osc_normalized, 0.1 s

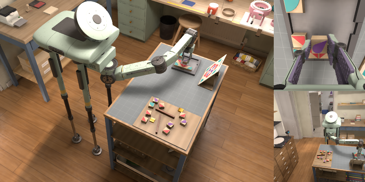R 625 498 71, 0 0 -100, 100 7 0, 35. Base. Camera 1000 -1073 1455, -30 59 -75, 88 48 2

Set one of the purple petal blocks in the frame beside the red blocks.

[-0.001, 0.000, -0.040, 0.000, 0.000, 0.000, 0.49, 0.000, 0.000, 0.000]
